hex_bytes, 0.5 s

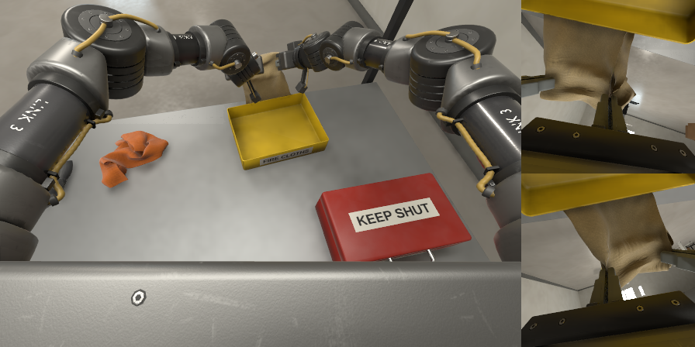R 65 512 705, -44 62 65, -88 -15 -45, 3. L -49 511 671, -1 63 78, -98 14 -12, 3. Base. Head 0 61. Camera 675, 0 87 48, 100 0 0

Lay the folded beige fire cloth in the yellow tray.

9DC85B6817F6898829FFF9E27B368A80088A7E4FFF800800800800800
